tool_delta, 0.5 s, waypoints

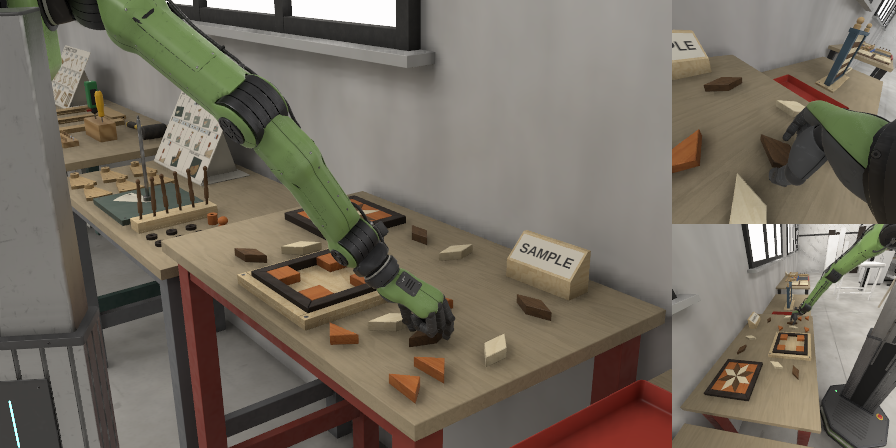R 143 662 1245, 18 94 29, 85 0 -53, 32, tips 15 14 124, 15 79 125, 6 43 74, -10 40 66. Base. Camera 683, -1 34 94, 100 4 0

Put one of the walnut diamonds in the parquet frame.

R499500500500500500487t500506500i500494500m500500500r500500500 B500500500
